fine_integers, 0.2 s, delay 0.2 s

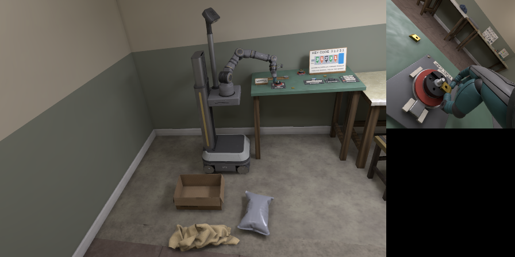R 486 125 27, 2 -1 -100, -4 -100 1, 5, tips 15 26 90, 15 51 91, 6 38 53. Base. Camera 341 -2062 948, -26 81 -52, 96 21 -16
48595,12549,2654,31328,-613,266,527,1479,2643,9035,1536,5106,9109,561,3753,5293,0,0,0

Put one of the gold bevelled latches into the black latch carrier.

48601,12673,2221,30729,-590,334,0,1541,3126,8880,1604,4692,8904,563,3760,5292,-6,7,1
